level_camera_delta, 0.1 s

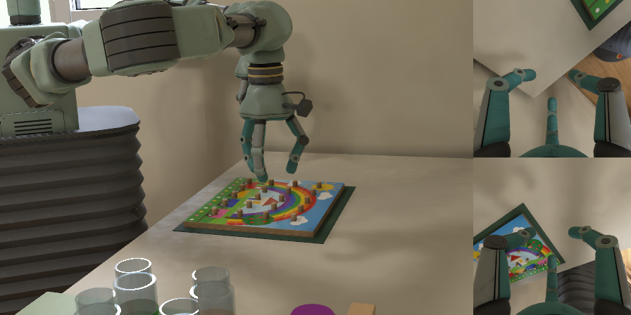R 43 284 1046, 0 100 0, -98 0 -17, 60, tips 0 -38 147, 33 19 146, -33 19 147. L 34 283 1634, 0 100 0, -56 0 -83, 60, tips 0 38 147, 33 -19 146, -33 -19 146. Base. Camera 439, -1 24 97, 100 5 0

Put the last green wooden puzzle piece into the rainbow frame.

done
